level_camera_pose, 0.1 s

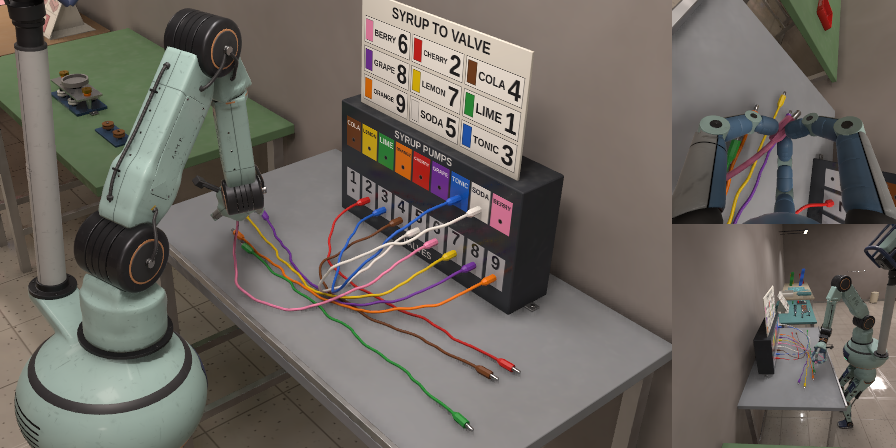R -231 984 1704, -17 54 82, 78 -43 45, 12, tips 0 -15 132, 9 5 130, -13 9 132. Base. Camera 1101, 0 52 85, 100 0 0
R442746676483554582578457545012t500500500i500500500m500500500 B500500500

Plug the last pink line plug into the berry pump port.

R453742672492556583583458537001t500509494i498499500m511489490
